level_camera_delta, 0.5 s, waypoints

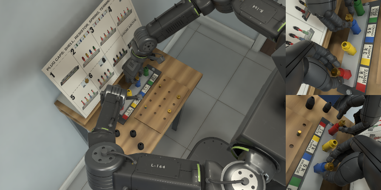R -46 1104 549, 15 98 14, -72 21 -66, 17, tips 13 24 105, 20 54 106, 5 54 105, -8 35 52, -18 34 47. L -110 1106 447, 6 98 -20, 26 -21 -94, 18, tips 13 -24 104, 20 -55 106, 5 -55 106, -8 -34 54, -18 -32 48. Base. Camera 1189, -2 92 39, 100 2 0

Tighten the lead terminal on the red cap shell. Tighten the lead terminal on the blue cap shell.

R499499499498379500499t500500500i500500499m500500500r500500502l500499502 L497499501501381502501t500500500i500501500m500500500r500500501l500500502 B500500500
